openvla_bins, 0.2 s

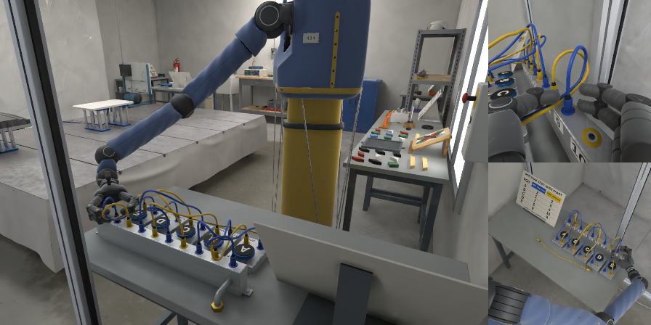R -411 168 1010, 45 41 -80, -89 21 -39, 27, tips 0 -26 159, 15 23 160, -15 23 160. Base. Camera 605, 0 -94 -34

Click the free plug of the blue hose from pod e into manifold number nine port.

127 128 129 128 128 128 44 128 129 128 128 128 128 128 128 128 128 128 128
